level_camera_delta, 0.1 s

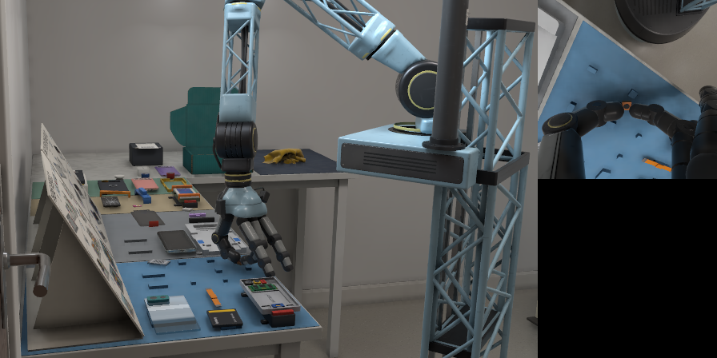R -46 514 1512, 6 100 -6, 75 -9 -66, 7, tips 0 -17 158, 30 112 167, 0 13 160, -30 112 167. Base. Camera 1336, 1 21 98, 100 -3 0

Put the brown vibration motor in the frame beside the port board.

R500487500500500500493t500504498i500492505m500493496r500492505 B500500500
